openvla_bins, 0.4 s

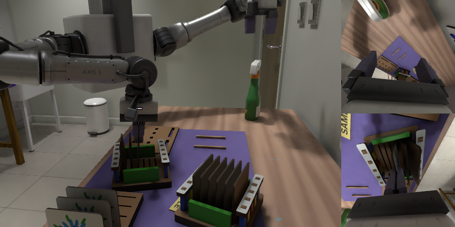R -86 61 719, -5 95 31, -99 0 -14, 2. L 313 -294 945, 3 95 32, 39 28 -88, 94. Base. Camera 413, -3 -95 -32

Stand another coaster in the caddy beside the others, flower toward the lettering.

126 129 128 129 130 124 0 128 128 128 128 128 128 255 128 128 128
